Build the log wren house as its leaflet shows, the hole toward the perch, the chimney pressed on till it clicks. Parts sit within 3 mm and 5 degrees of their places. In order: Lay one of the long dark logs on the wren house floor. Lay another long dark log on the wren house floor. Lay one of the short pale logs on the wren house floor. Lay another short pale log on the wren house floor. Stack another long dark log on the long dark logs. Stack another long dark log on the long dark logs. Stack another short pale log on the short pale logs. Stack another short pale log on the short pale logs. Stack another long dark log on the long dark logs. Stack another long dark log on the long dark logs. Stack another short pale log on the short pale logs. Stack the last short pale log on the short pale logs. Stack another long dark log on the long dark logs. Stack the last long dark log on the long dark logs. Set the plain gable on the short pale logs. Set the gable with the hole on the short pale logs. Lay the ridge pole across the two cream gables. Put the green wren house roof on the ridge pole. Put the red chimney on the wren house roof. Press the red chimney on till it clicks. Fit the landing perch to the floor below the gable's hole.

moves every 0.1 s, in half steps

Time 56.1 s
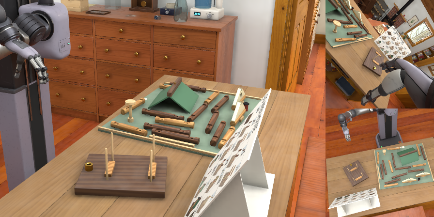C522 R406599541500600500595500468081t513490603i518589604m503590605r489590602e343602586

R501498502
hold
Ri501500500r500491501
Rm501500500r500464495
Ri502500500m502500500r502447472
Rr502458456
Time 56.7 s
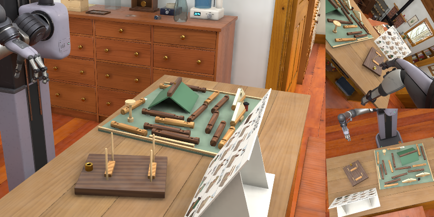C522 R406599541500600500595500468081t513490603i519589604m504590605r489552595e343602586

Rr502482465
Rr501497483
Rr500499494
Rr500500495
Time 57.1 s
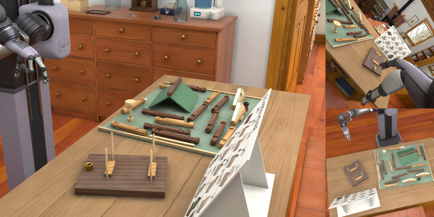C522 R406599541500600500595500468081t513489603i520589604m505590605r492533559e343602586

R505500503
R523498502500502500500
R552496501501504502500
R592496502504508502500
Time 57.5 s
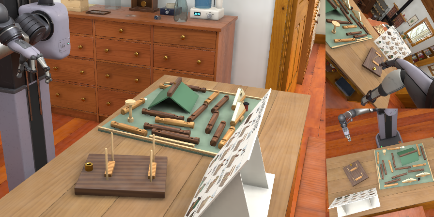C522 R409599541500600500594500467081t513489603i520589604m505590605r491534556e344601585

R628500504504512502500
R654508511505516503500
R668518515505520503500
R673530521504524502500
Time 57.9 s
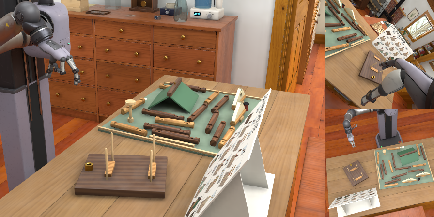C522 R432600542498600504591504459081t513489603i520589604m505590605r491534555e353588580

R666540522501526502500e591410485
R649546520497528500500e589412494
R626546515493528498500e588416503
R601540510492526496500e576428510
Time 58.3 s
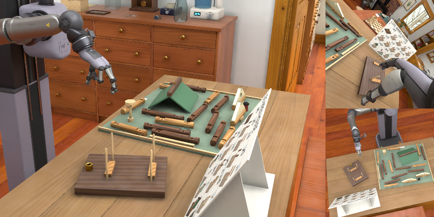C522 R458607545497600504584505446081t513489603i520589604m505590605r491534555e369573578

R578534503493522495500e567444512
R555524501493516495500e551458512
R534514500495510497500
hold
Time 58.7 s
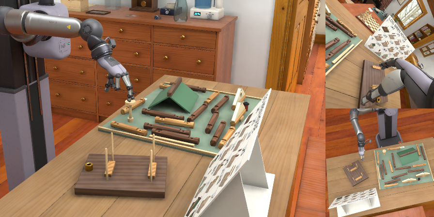C522 R470612545499600501578501437081t513489603i520589604m505590605r491534555e379565580

R506500501
hold
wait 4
R498498504
R499496506
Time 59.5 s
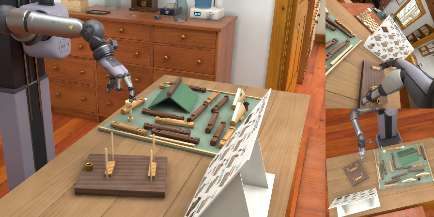C522 R470612545500600500577500436081t513489603i520589604m505590605r491534555e380565580

hold
hold
hold
R511488514t500504501i500494501m500496500
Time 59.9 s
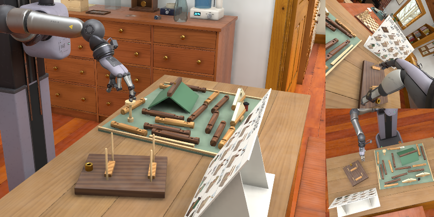C522 R470612546500600500577500436081t513490603i520589604m505589605r491534555e380564580

R523480528t500512501i500485501m500488500
R538478544m500488500
R546484550t500512500i500489500m500488500
R537492539t500511500i500489500m500488500
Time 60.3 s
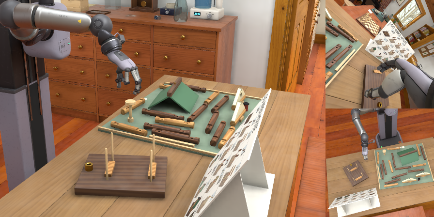C522 R477609552500600500577500436057t513504604i520572606m505575605r491534555e384561582

Rt500513500i500488500m500488500
Rt500513500i500489500m500488500
Rt500510500i500494500m500495500
Rt500503500i500497500m500495500
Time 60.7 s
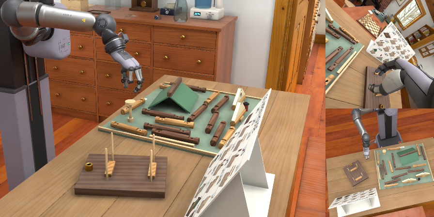C522 R478609554500600500577500436031t513518605i520560606m505563605r491534555e386560583

Rt500503500m500496500
Rt500506499i500495499m500495499r500500499 B501500502
Rt500501500i500499500m500499500r500501500 B505499511
R500498503i500501500r500500501 B512496527
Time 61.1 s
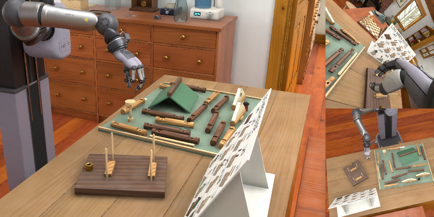C522 R482609555500600500579500438025t513521604i520557605m505559605r491534555e388560583

Rt500498500r500500501 B520494543
B526493556
B530493564
B531493568
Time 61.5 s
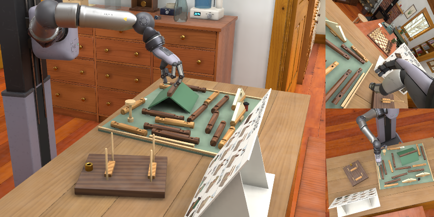C522 R514609570500600500588500452028t513519604i520559605m505559605r492534556e413560581

B531493568
B528493563
B524494553
B518496539
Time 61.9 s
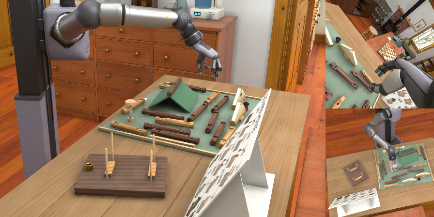C522 R543610591499600500595501469028t513519604i520559605m505559605r492534556e444560584

B511497523
hold
hold
hold
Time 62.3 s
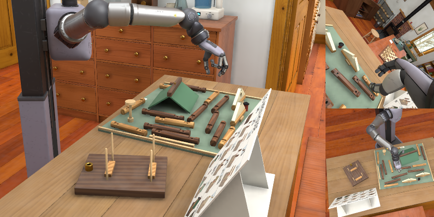C522 R546609594500600500596500471028t513519604i520559605m505559605r492534556e450560586

hold
hold
hold
hold
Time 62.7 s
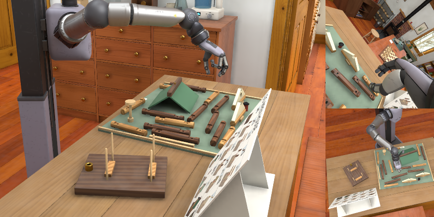C522 R546609594500600500596500471028t513519604i520559605m505559605r492534556e450560586

hold
R509508526
R518524547
R523560559
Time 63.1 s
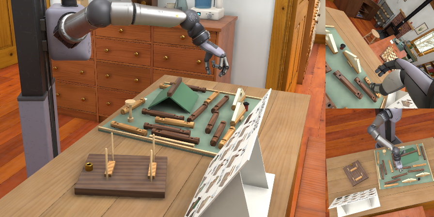C522 R548612599500600500596500471028t513519604i520559605m505559605r492534556e452559587

R520596553
R514622535e540530517
R505632519e535538510
R499620508502502499500e529540507
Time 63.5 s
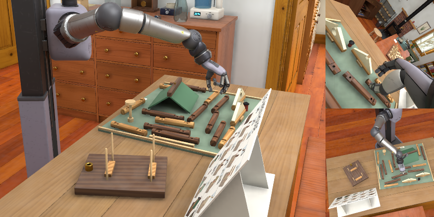C522 R551632604499600500596500471028t513519604i520559605m505559605r492534556e459563591

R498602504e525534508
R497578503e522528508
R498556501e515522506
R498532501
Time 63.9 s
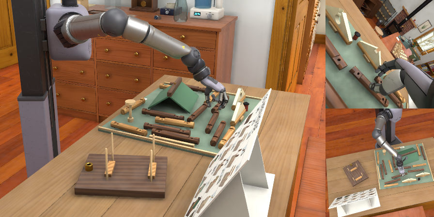C522 R551645604500600500595500470028t513519604i520559605m505559605r492534556e462568592

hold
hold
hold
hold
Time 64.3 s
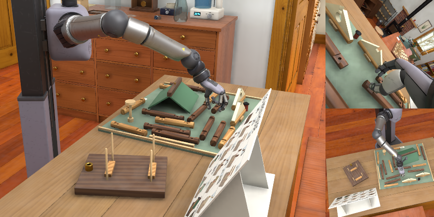C522 R551646604500600500595500470028t513519604i520559605m505559605r492534556e463569592

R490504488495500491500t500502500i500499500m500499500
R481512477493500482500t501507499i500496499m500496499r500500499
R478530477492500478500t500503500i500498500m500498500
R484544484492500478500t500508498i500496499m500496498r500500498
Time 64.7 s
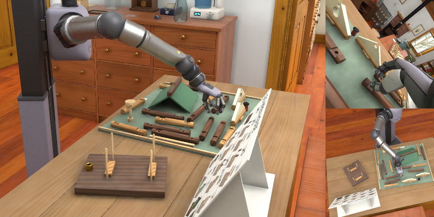C522 R548649601509600497595490470021t513523604i520557605m505557605r492534555e460569589

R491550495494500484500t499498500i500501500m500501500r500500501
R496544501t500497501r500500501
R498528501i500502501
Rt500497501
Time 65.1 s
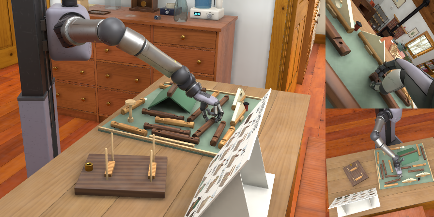C522 R548656600514599495594485470024t513522604i520558605m505557605r492534556e460574588

Rt500499500
hold
hold
R498486501t500497500i500503500m500504500
R498470501500500503500
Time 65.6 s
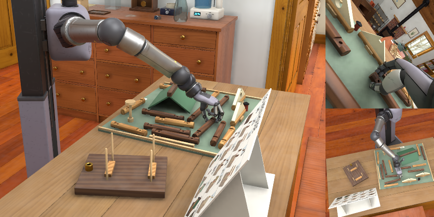C522 R548656600515599495594485470027t513520604i520559606m505560605r492534556e460575588

R500454500503500510500t500497500i500503500
R501446502505500519500
R503448500508500522500
R503456503508500522500
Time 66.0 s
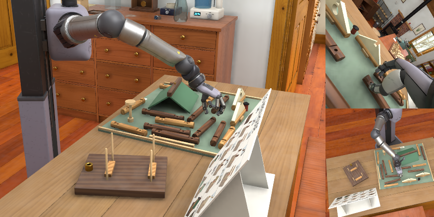C522 R548648600505600498595495470031t512518604i520561606m505561605r492534556e460569590

R501472502
hold
hold
hold
hold
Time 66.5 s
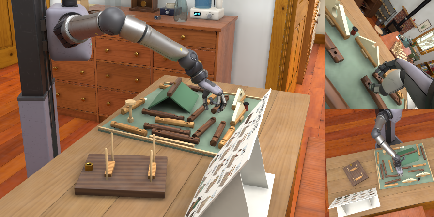C522 R548645600500600500595500470031t512518604i520561606m505562605r492534556e461567591

R497476500498498494500t500502500i500498500
R493458495495498488500t501510498i500494499m500496499r500500499
R487464477493500479500t500503500i500497500m500497500r500500499
R481488464492500475500t500507499i500496499m500497500
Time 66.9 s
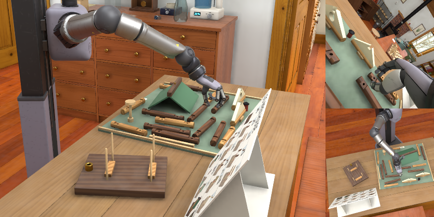C522 R547640598508600497595492470023t513523604i520557605m505559605r492534555e457565589

R485518469t501515496i499492498m500493498r500500498
R492534484t500501500i500499500m500499500r500500501
R497528497t500493502i500504501m500501501
R498516501499500498500
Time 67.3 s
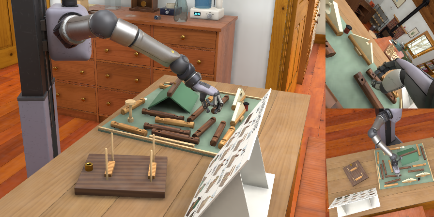C522 R546645595513599496595486471019t513525604i520556605m505557605r492534555e455568586

hold
R498500501
hold
hold
hold
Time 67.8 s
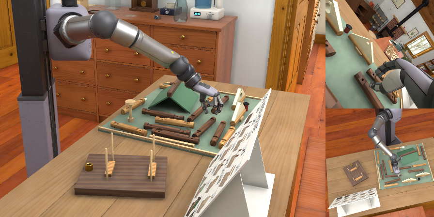C522 R546645594514599496595485471024t513522605i520558605m505557605r492534556e455568585

R497480500501506504500t500498500i500501500m500502500
R495466494502512509500
R483456473506520513500
R470462454507526518500
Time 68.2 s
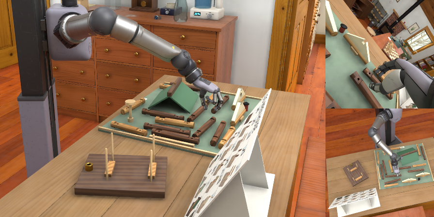C522 R545640592509600497593491463027t513520605i520559605m505559605r492534556e454566586

R465490448507526518500
R470520457507522515500
R482538476
R491538489
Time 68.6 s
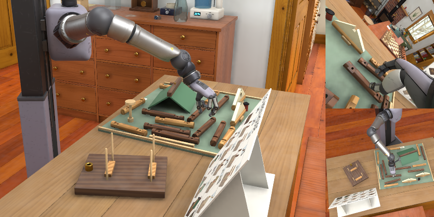C522 R540643585501600500588500453027t513520605i520559605m505559605r492534556e452565585

R497524500501502502500
R498512501
hold
hold
hold
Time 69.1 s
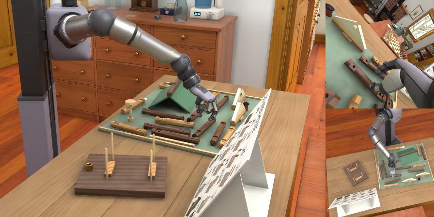C522 R540646585500600500588500452027t513520605i520559605m505559605r492534556e453566585

R498512501
R498528501
R498542501498500501500e515520503
R498548501
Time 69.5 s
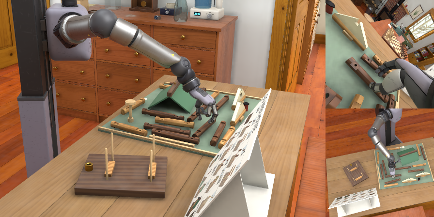C522 R540650585500600500588500452027t513520605i520559605m505559605r492534556e455568586

R498546501
R498538501
R500522503
hold
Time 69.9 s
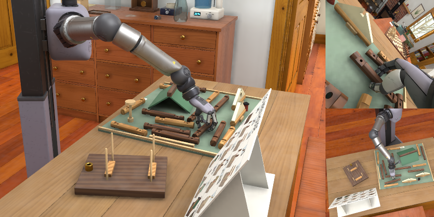C522 R540657585499600500588501452027t513520605i520559605m505559605r492534556e457571587

hold
R498498501
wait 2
Rt500506500i500495500m500495500
hold
Rt500506500i500495500m500495500
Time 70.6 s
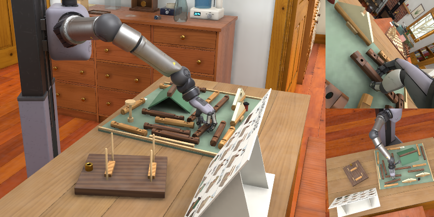C522 R540657585499600500588500452020t513524605i520555605m505556605r492534556e458571587

Rt500506500i500495500m500495500
Rt500502499i500499500m500499500
Rt500507498i500497499m500498499r500500499
Rt501511496i499495498m500496498r500500497
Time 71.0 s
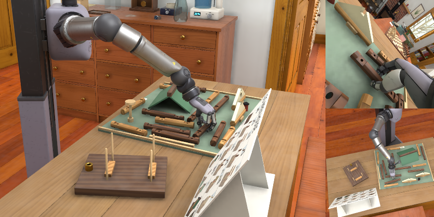C522 R540657585499600500588500452017t513525605i520554606m505554605r492534555e458571587

Rt501513496i499494498m500495498
R498490501r500500498
R498474501i499493498m500494498r500500498
R498448501499504498500r500500498
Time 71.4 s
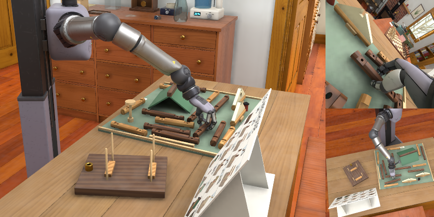C522 R540655585499600500588500452016t513526604i520554605m506554605r492534552e457570587

R498418501499510498500r500500498
R497388500500520500500
R493364495500528500500r500500498e465454495
R479360478500536500500e457460489
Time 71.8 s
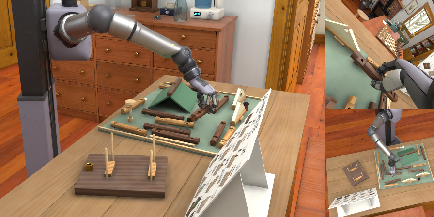C522 R540636584500600500582500442016t513526604i520554605m506554605r492534550e453564586

R461372449500538500500
R441402419500538500500r500501498
R425440393500538500500
R415472378500538500500
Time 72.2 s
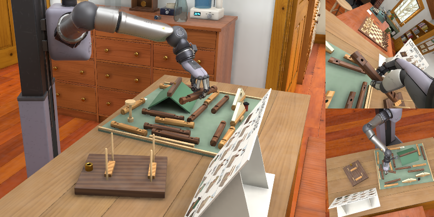C522 R530621570501600500567500425016t513526604i520554605m506554605r492535548e442561581

R412490371500540500500e425552456
R417498380500536503500r500501499e433572459
R429502398498532501500e445612462
R438502412498528501500e460628471
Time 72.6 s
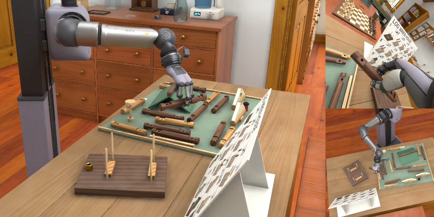C522 R517620550500600500550500414016t513526604i520554605m506554605r491536547e430572573

R439502410498528501500e470622483
R426502395498532501500e472594492
R415502381498536501500e472564497
R408502369498538501500e475532498
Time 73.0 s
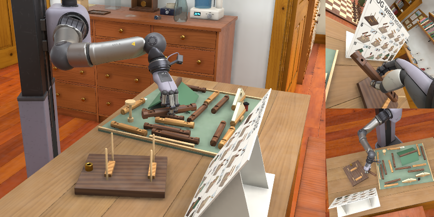C522 R505621532500600500534500406016t513526604i520554605m506554605r491536547e425590571

R406500367498540501500e480510498
R409498368498540501500
R412500371498538501500
R418500378498536501500
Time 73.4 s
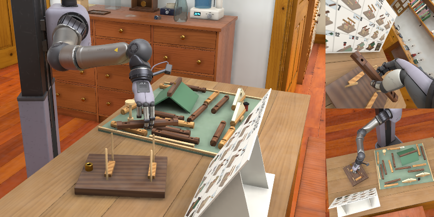C522 R490621510500600501512501401016t513526604i520554605m506554605r491536547e423591571

R428508394498532501500
R445520418497526500500
R461530444497518500500
R479534471497510500500t502511497m499493497
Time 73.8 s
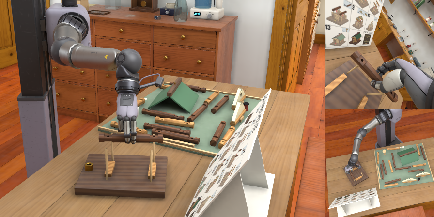C522 R481625496500600501497501400016t513526604i520554605m506554605r491536547e426587571

R490528488
hold
R498506501
hold
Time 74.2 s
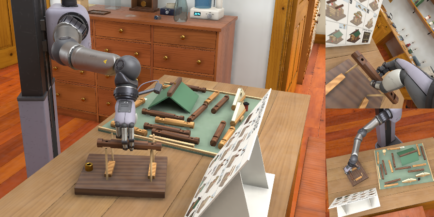C522 R481628495500600501496501400016t514525605i520554605m505553605r491536547e426587571

hold
R498500504
R496500508499496498500
R496502508497494497500
R496504508
